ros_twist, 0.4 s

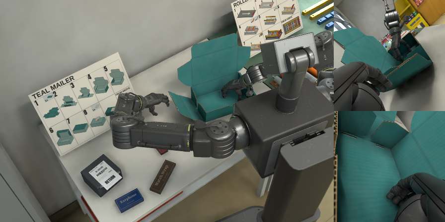R 498 -102 14, 0 0 -100, 72 69 0, 56, tips 12 4 105, 17 73 105, 3 73 105, -11 74 102, -23 76 91. L 507 247 97, 7 -36 -93, -16 91 -37, 52, tips 13 -9 104, 17 -72 105, 4 -75 105, -10 -75 102, -23 -76 91. Base. Camera -549 598 1391, 61 -22 -76, -39 -92 -5

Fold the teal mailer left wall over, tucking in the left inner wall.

right_twist: {linear: {x: 0.000, y: 0.000, z: 0.000}, angular: {x: 0.00, y: 0.00, z: 0.00}}
right_gripper: {position: 0.055}
right_thumb: {thumb_x: 0.000, thumb_y: 0.000, thumb_z: 0.000}
right_index: {index_x: 0.000, index_y: 0.000, index_z: 0.000}
right_middle: {middle_x: 0.000, middle_y: 0.000, middle_z: 0.000}
right_ring: {ring_x: 0.000, ring_y: 0.000, ring_z: 0.000}
right_little: {little_x: 0.000, little_y: 0.000, little_z: 0.000}
left_twist: {linear: {x: -0.001, y: -0.041, z: -0.042}, angular: {x: -0.16, y: -0.03, z: 0.00}}
left_gripper: {position: 0.058}
left_thumb: {thumb_x: 0.000, thumb_y: 0.000, thumb_z: 0.000}
left_index: {index_x: 0.000, index_y: 0.000, index_z: 0.000}
left_middle: {middle_x: 0.000, middle_y: 0.000, middle_z: 0.000}
left_ring: {ring_x: 0.000, ring_y: 0.000, ring_z: 0.000}
left_little: {little_x: 0.000, little_y: 0.000, little_z: 0.000}
cmd_vel: {linear: {x: 0.000, y: 0.000}, angular: {z: 0.000}}
